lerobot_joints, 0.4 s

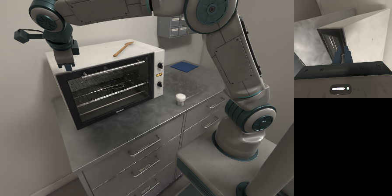R joints -64 29 -17 69 -25 62 -21, 531 446 1253, 61 -5 -79, 78 -16 61, 8. Torso joints 574. Camera -58 503 1444, 69 -48 -55, -58 -81 -2
{"j1.pos": -64.0, "j2.pos": 29.3, "j3.pos": -16.9, "j4.pos": 69.2, "j5.pos": -25.0, "j6.pos": 62.1, "j7.pos": -21.4, "grip.pos": 7, "t1.pos": 574.1}

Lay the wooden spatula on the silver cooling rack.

{"j1.pos": -62.2, "j2.pos": 30.0, "j3.pos": -20.7, "j4.pos": 60.6, "j5.pos": -20.0, "j6.pos": 75.5, "j7.pos": -6.1, "grip.pos": 17, "t1.pos": 574.1}
